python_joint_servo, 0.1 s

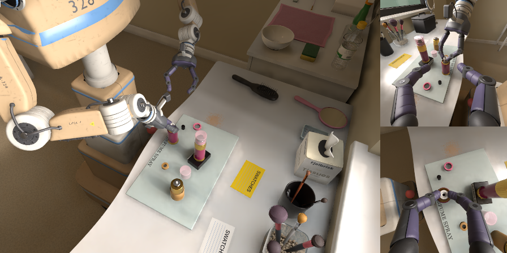R joints 24 21 -43 95 -61 -38 131, 352 -57 104, 19 53 -83, 94 -35 0, 11, tips 0 -13 144, 0 14 145. L joints 17 43 -61 103 -16 5 120, 323 55 171, 31 -89 -34, -94 -33 0, 55, tips 0 37 146, 0 -35 147. Torso joints 605. Base. Camera 671 -538 839, -28 54 -79, 88 47 1
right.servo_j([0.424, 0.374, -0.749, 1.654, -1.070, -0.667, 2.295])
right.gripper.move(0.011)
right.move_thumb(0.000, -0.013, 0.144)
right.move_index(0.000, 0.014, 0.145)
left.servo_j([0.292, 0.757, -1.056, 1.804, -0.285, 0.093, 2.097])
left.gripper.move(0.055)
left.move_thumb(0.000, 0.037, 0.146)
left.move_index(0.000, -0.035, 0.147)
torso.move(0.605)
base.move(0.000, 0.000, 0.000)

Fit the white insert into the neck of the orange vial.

right.servo_j([0.419, 0.372, -0.755, 1.631, -1.049, -0.662, 2.268])
right.gripper.move(0.001)
right.move_thumb(0.000, 0.025, 0.116)
right.move_index(0.000, -0.038, 0.098)
left.servo_j([0.293, 0.756, -1.056, 1.804, -0.286, 0.093, 2.098])
left.gripper.move(0.056)
left.move_index(0.000, -0.036, 0.146)
